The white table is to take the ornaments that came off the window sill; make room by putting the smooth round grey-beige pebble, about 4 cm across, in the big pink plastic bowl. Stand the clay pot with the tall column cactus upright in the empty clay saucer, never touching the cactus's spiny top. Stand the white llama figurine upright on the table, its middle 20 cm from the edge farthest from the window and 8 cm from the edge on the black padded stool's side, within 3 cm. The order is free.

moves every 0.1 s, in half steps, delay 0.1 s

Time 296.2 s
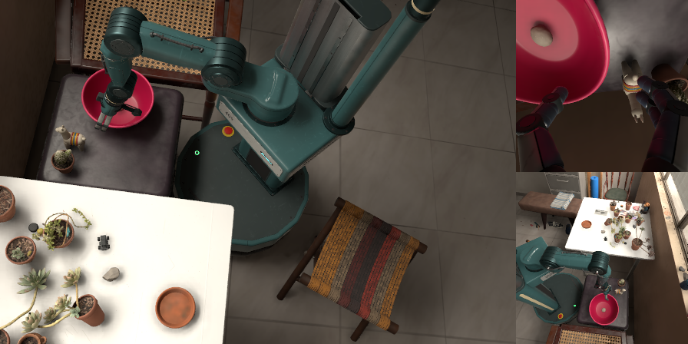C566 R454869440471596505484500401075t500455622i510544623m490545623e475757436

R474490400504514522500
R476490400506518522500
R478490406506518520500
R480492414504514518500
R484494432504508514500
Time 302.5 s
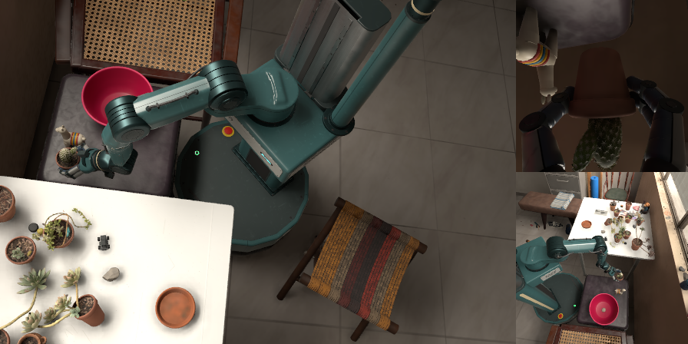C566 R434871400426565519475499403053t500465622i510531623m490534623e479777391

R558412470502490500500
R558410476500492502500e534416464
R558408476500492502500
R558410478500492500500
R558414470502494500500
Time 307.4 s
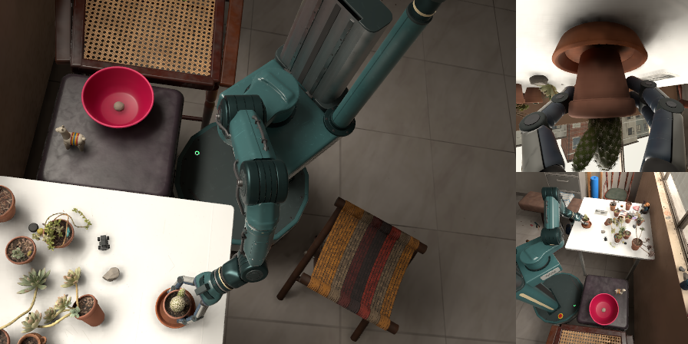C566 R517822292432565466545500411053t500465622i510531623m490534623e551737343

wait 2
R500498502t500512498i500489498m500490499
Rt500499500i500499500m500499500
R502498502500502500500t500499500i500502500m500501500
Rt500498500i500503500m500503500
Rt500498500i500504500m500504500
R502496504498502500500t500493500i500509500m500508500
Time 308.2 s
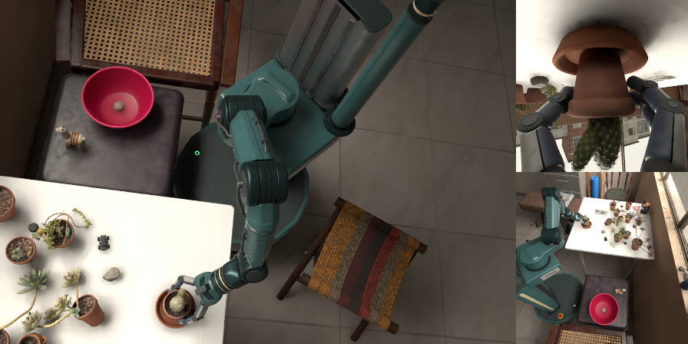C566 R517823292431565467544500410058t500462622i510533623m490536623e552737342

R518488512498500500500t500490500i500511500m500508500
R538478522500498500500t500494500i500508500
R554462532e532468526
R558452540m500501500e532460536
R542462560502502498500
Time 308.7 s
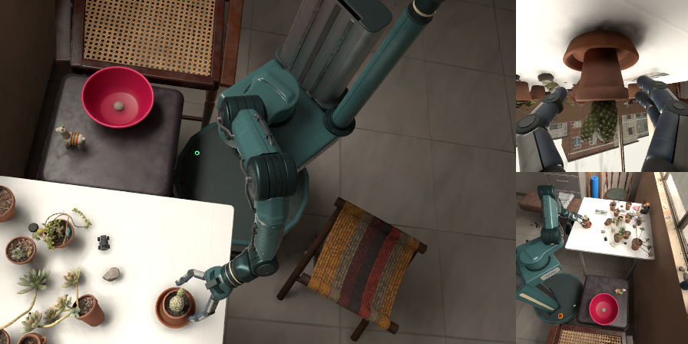C566 R522819295432565466544500410076t500454622i510544623m490544623e556733346

R522482580504506494500
R494498596504512492500
R470508604504516492500
R450512602504520490500
R440510598504522490500
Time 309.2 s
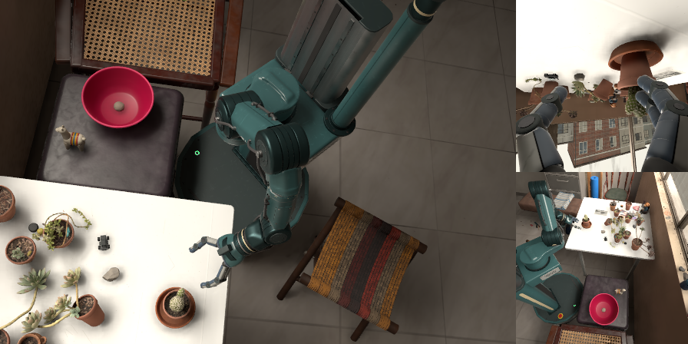C566 R528814317433569472539499408076t500454622i510544623m490545623e557723357

R434508594504524492500
R430506592504526492500e446492538
R430506590502530492500e440496550
R432506592502532492500e442500552
R434508590502534492500e444502548
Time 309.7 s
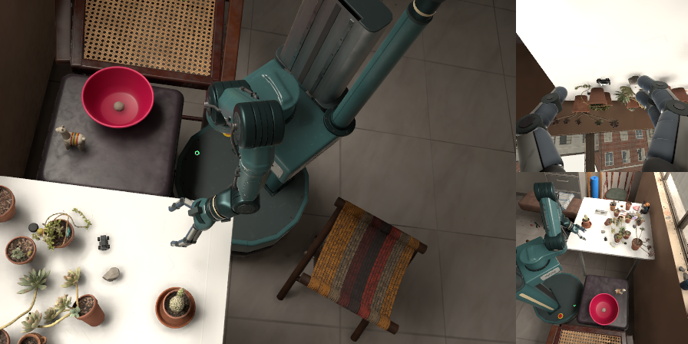C566 R512816339434574487520500402076t500454622i510544623m490545623e544720367

R436510590502536490500e444500544
R436512590500538490500e442502544
R436516590500538492500e444508544
R434522590498534492500e440512538
R434526588498530492500e438514538
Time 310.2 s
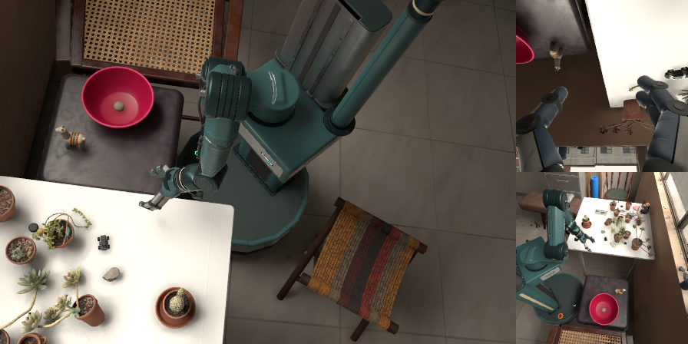C566 R493820367441580510483500401076t500454622i510544623m490545623e528720380

R434530586498526492500e436518538
R434538582498522492500
R434544580496514494500
R436552576496506494500
R440558574498496494500
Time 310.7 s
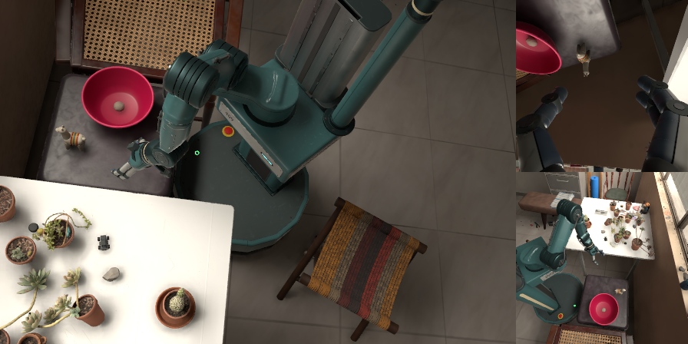C566 R475830389450584521462500408076t500454622i510544623m490545623e511727391

R440562570498488494500
R440562570496482494500
R440564568496476494500
R438564568496470494500
R438562568498468494500e464562594
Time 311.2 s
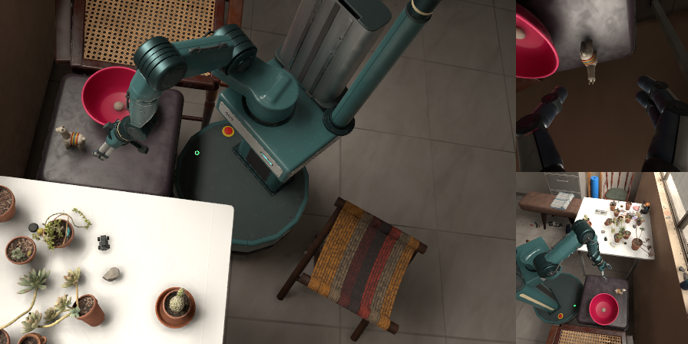C566 R460845407454587515470500405076t500454622i510544623m490545623e495741408

R442558566498472494500e474562590
R446554560498478494500
R456544548498486496500
R468530534500494498500
R484514516
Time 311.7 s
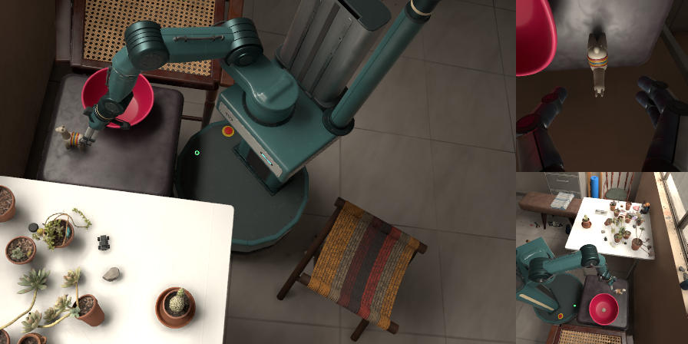C566 R443863425458591503494500400076t500454622i510544623m490545623e487757429

hold
R500498498
hold
R500502500t500505500i500496500m500496500
R496514500t500506500i500495500m500495500
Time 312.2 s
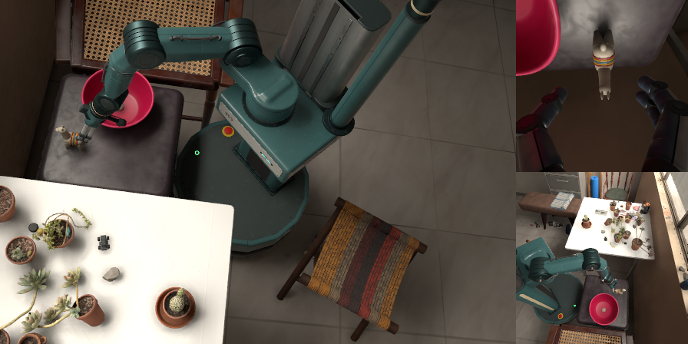C566 R441865427458591503494500400076t500454622i510544623m490545623e485760431

R490526498m500495500
R488532500i500495500m500495500
R486534500i500495500m500495500
R486536500t500502500i500495500m500495500
R486536500t500503500
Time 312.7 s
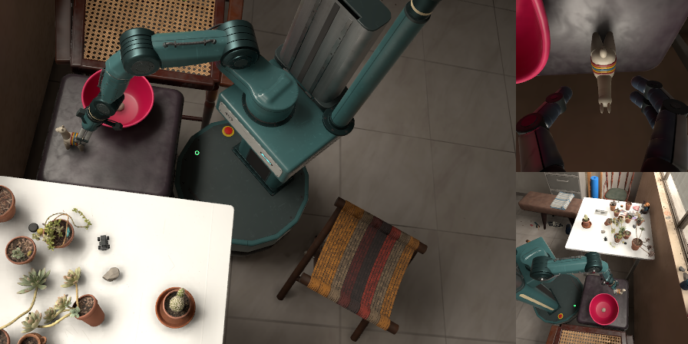C566 R438873427458591503494500400063t500460622i510537623m490537623e483767431

R486534500t500503500
R486534500t500503500
R488534500t500504500i500496500m500496500
R488534500t500502500i500499500m500499500
R488534500i500501500m500501500
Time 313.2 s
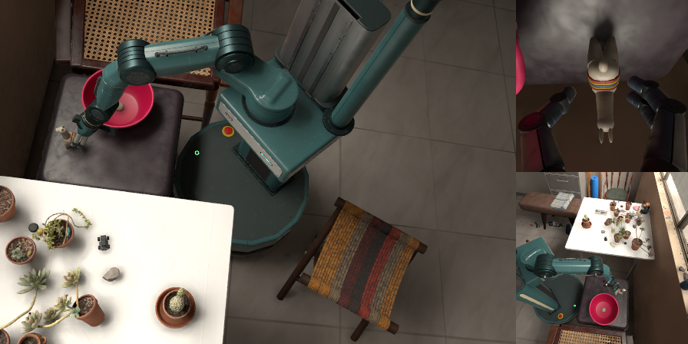C566 R434883428458591503494500400055t500464622i510533623m490533623e481778430

R488532500
R490526500i500501500m500501500
R492518500
R496508500
hold
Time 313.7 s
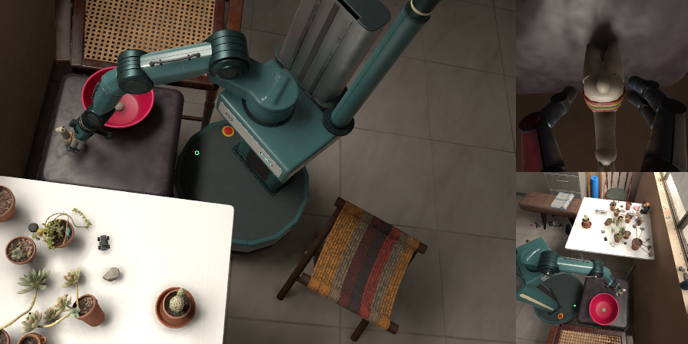C566 R431890428458591503494500400056t500465622i510534623m490534623e480787429

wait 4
R502498498
hold
hold
hold
Rt500505500i500495500m500495500
hold
Rt500505500i500495500m500495500
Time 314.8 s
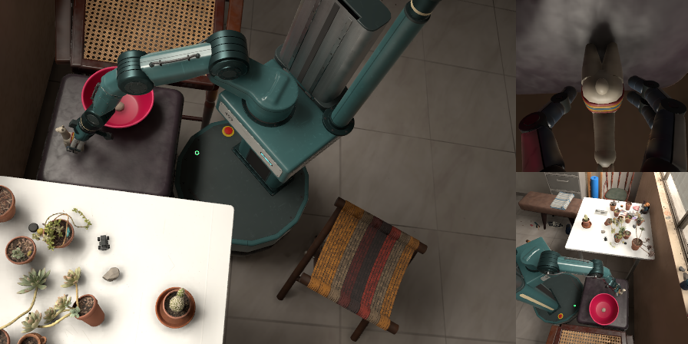C566 R431890427458591503494500400054t500466622i510534623m490534623e480787429

Rt500505500i500495500m500495500
Rt500505500i500495500m500495500
Rt500505500i500495500m500495500
Rt500505500i500495500m500495500
Rt500505500i500495500m500495500
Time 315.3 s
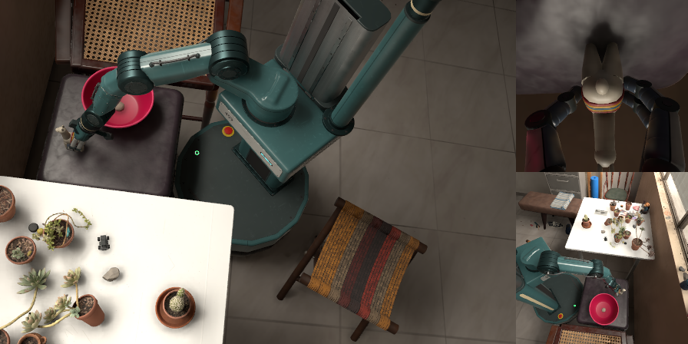C566 R431890427458591503494500400039t500473622i510526623m490526623e480787429

Rt500501500i500499500m500499500
Rt500507499i500495499m500495499
Rt500513496i500490497m500490497
Rt500518494i500486496m500486496
hold
R502498500t500517494i500485496m500486496
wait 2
R502480498
R506458496
R520436484
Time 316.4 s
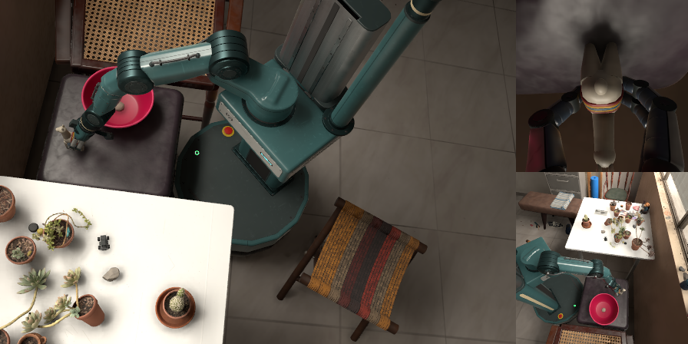C566 R431889427458591503494500400033t500477622i510524623m490524623e480786429

R536424470e510418484
R550420458e520412474
R558420450500496500500
R562420446500492500500
R564422446500488498500
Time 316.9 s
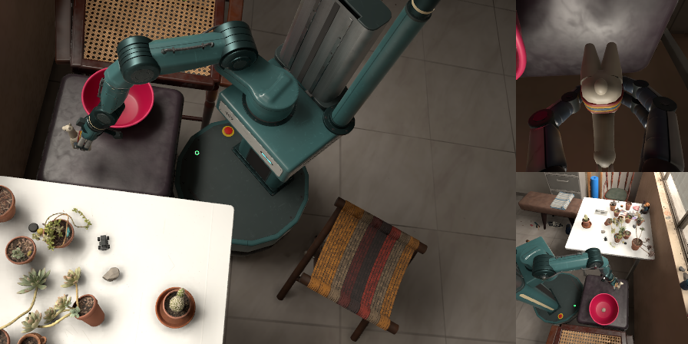C566 R440870419457590502495500400033t500477622i510524623m490524623e483764424

R564422446500482498500
R562422446500476500500e552424478
R562422446500470500500e558428486
R562424448500466498500
R560428450500462498500
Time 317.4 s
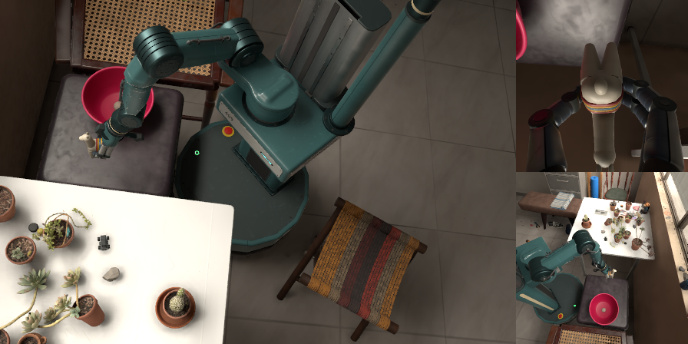C566 R455851406458590496511500401033t500477622i510524623m490524623e496743417

R556434452500460500500
R552436454500462500500
R552436454500462498500
R550438454500462498500
R550440454500462500500
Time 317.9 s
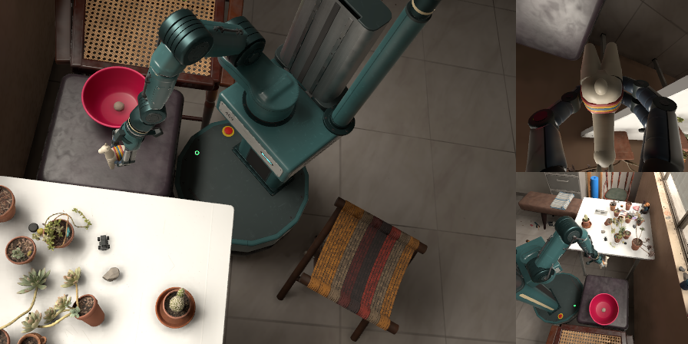C566 R470833392462591482544500410033t500477622i510524623m490524623e509726417

R550444450498460500500
R552448446498460500500
R554456440500462500500
R556466430500462500500
R554478418500462500500
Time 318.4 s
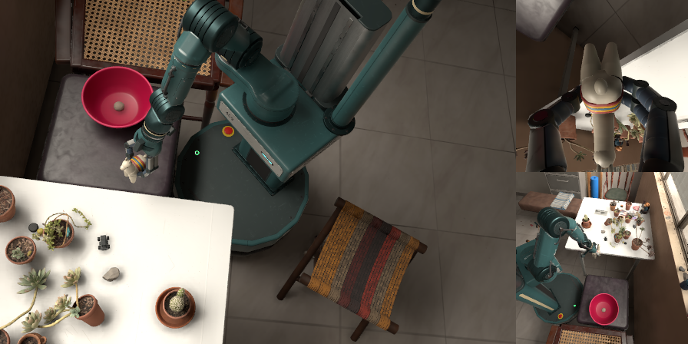C566 R486817377472590468575500434033t500477622i510524623m490524623e520716418

R554488412500462500500
R548500406500466498500
R540512410500470498500
R530522430500478500500
R520526454498486500500
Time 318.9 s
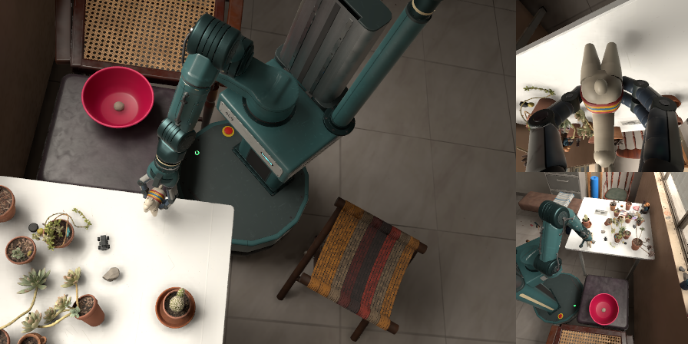C566 R498815356483591462591500459033t500477622i510524623m490524623e522718406

R510524476498492500500
R504516492
R500512498
R500510500
hold
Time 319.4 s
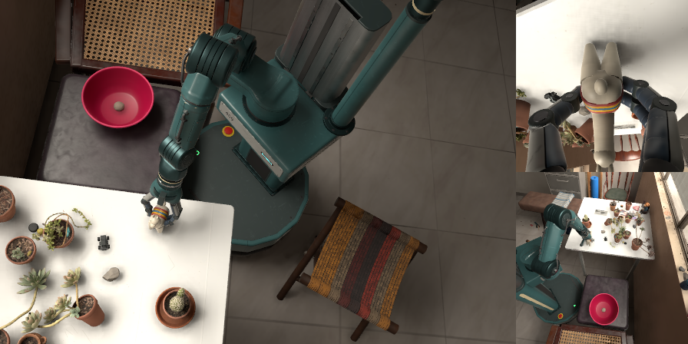C566 R501822347487591460595500469033t500477622i510524623m490524623e522725401

R500500502
hold
hold
Rt500513496i500489497m500489498
Rt500505499i500496499m500496499
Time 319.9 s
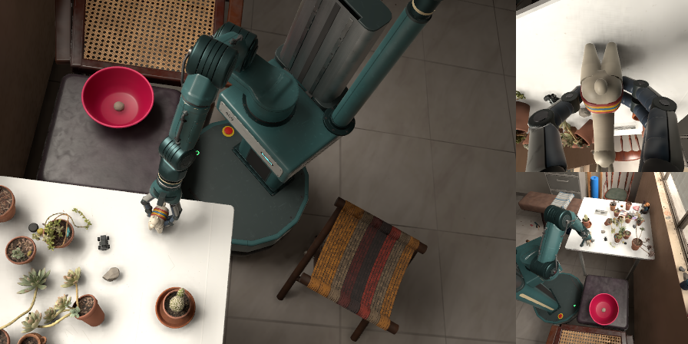C566 R501823347487591460595500468033t500477622i510524623m490524623e522725402

R500500500500498500500t500499500i500501500m500501500
Rt500498500i500502500m500502500
R502498502500498500500t500497500i500503500m500503500
R502496504t500496500i500504500m500504500
R504480510t500488500i500511500m500512500
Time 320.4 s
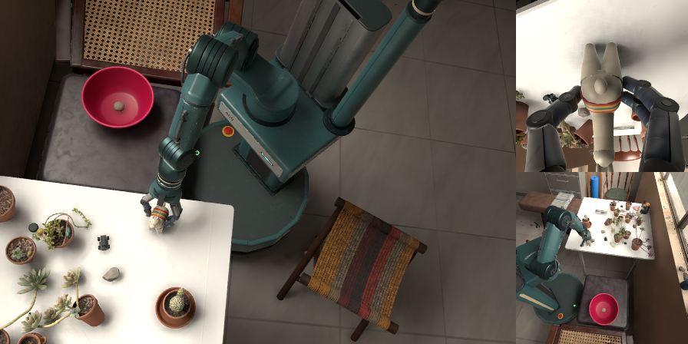C566 R501823347487591460595500470039t500473622i510526623m490526623e522726402

R506456518500504500500t500487500i500513500m500512500e502456512
R510432528i500510500e506434526
R512416532m500505500e514430548
R508412526e520444560
R504418518500500500500t500499500
